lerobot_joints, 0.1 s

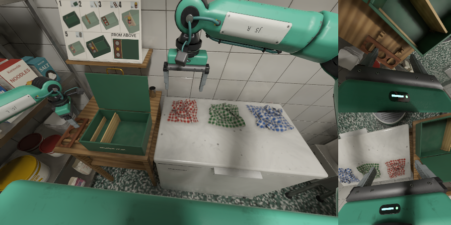R joints 107 21 -86 102 -72 96 -97, 501 -7 406, 0 0 -100, 0 100 0, 110. L joints 42 80 -49 102 -98 86 -39, 494 538 159, -1 -1 -100, -85 -52 1, 90. Torso joints 745. Base. Head 6 49. Camera 133 10 683, 65 6 -75, 10 -100 0
{"right_j1.pos": 107.4, "right_j2.pos": 20.5, "right_j3.pos": -86.2, "right_j4.pos": 102.1, "right_j5.pos": -71.9, "right_j6.pos": 96.0, "right_j7.pos": -96.8, "right_grip.pos": 100, "left_j1.pos": 42.2, "left_j2.pos": 79.9, "left_j3.pos": -48.7, "left_j4.pos": 101.7, "left_j5.pos": -97.9, "left_j6.pos": 85.6, "left_j7.pos": -39.2, "left_grip.pos": 82, "t1.pos": 744.7, "forward.pos": 0.0, "left.pos": 0.0, "turn_left.pos": 0.0, "pan.pos": 5.6, "tilt.pos": 48.8}

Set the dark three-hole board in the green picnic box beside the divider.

{"right_j1.pos": 107.4, "right_j2.pos": 20.5, "right_j3.pos": -86.2, "right_j4.pos": 102.1, "right_j5.pos": -71.9, "right_j6.pos": 96.0, "right_j7.pos": -96.8, "right_grip.pos": 100, "left_j1.pos": 42.0, "left_j2.pos": 80.7, "left_j3.pos": -48.8, "left_j4.pos": 99.8, "left_j5.pos": -97.7, "left_j6.pos": 85.2, "left_j7.pos": -48.9, "left_grip.pos": 82, "t1.pos": 744.7, "forward.pos": 0.0, "left.pos": -0.1, "turn_left.pos": 0.0, "pan.pos": 5.8, "tilt.pos": 48.8}
